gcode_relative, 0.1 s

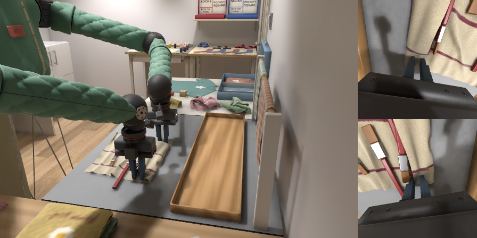R 665 -349 15, 3 0 -100, 99 -11 3, 14. L 700 -115 15, 3 -1 -100, -99 10 -3, 14. Base. Camera 875 -1063 494, -11 92 -38, 99 12 -1

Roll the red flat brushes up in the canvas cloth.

T1 G91 G1 X1.2 Y0.1 Z0.1 A0.0 B0.0 C0.0 S10.1
T2 G91 G1 X0.6 Y-0.2 Z0.1 A0.0 B0.0 C0.0 S11.0
